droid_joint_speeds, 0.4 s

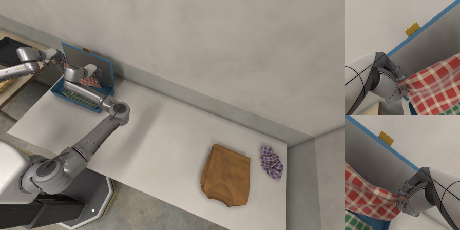R joints 74 26 -70 101 31 -90 87, 702 49 1052, 17 0 -98, 98 -1 17, 0, tips 18 47 132, 25 61 135, 6 60 134, -11 57 131. L joints 43 59 -38 115 36 -73 55, 706 302 1052, 19 0 -98, -98 1 -19, 0, tips 18 -46 132, 25 -62 136, 7 -62 135, -11 -56 131. Torso joints 756. Base. Camera 140 -601 1982, 48 6 -87, 35 -93 14

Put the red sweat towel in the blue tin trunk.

[-0.07, -0.06, -0.08, -0.14, -0.17, 0.16, 0.01, 1.00, 0.000, 0.000, 0.000, 0.000, 0.000, 0.000, 0.000, 0.000, 0.000, 0.000, 0.000, 0.000, -0.27, -0.12, 0.02, -0.10, -0.63, 0.40, 0.11, 1.00, 0.000, -0.001, -0.002, 0.000, 0.000, 0.000, 0.000, 0.000, 0.000, 0.000, 0.000, 0.000, 0.000, 0.000, 0.000, 0.000]
